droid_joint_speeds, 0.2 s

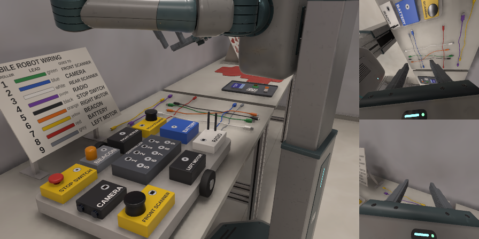R joints 118 53 -146 121 -31 -21 -36, 665 -199 296, 69 60 -42, 56 -80 -23, 73. L joints 91 49 -72 128 119 -80 0, 406 111 381, -21 -44 -87, 96 8 -27, 73. Torso joints 827. Base. Camera -332 994 542, 58 -72 -39, -78 -63 0

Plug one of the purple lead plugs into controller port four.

[0.12, -0.24, -0.24, 0.27, 1.93, -0.76, -1.23, 0.46, -0.01, -0.15, -0.04, 0.02, -0.08, -0.05, -0.11, 0.46, -0.002, 0.000, 0.000, 0.00]
